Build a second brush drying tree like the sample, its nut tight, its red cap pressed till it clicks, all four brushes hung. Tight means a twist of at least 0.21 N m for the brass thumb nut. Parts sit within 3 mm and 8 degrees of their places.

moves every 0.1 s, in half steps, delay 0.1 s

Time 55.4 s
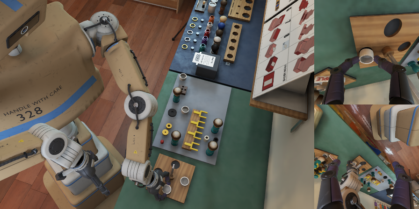C558 R459721321520598510455500589126t500426646i500574647e405628285 L519779323542591501532484593032t500525645i500476646e495681364

L499500503491500504500
L501500504486500504500
L500500507484500505500
L500502507484500505500
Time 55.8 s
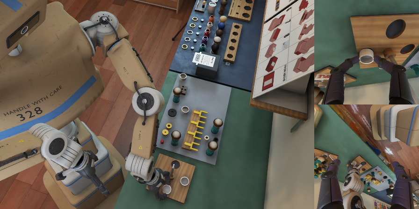C558 R459721321520598510455500589126t500426646i500574647e405628285 L519779323540592493533493594032t500525645i500476646e502680368

L499504506489500505500
L499506506493500504500
L499502506497500502500
hold
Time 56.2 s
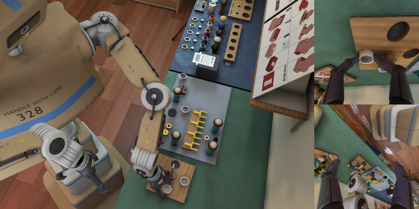C558 R459721321519598510455500589126t500426646i500574647e405628285 L519781324537592487533500594032t500525645i500476646e506680372

hold
Lt500494499i500510497
L498496501t500498499i500504499
L498494501t500501500i500499500
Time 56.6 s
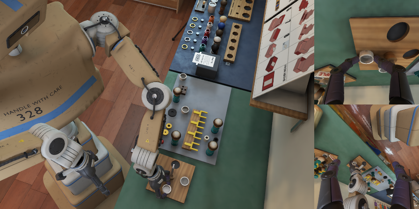C558 R459721321520598510455500589126t500426646i500574647e405628285 L519781324537592487533500594033t500525646i500475646e507680372

L498492501t500503500i500497500
L499480503t500505500i500495500
L498462501t500508500i500492500
L498436501t500505500i500494500
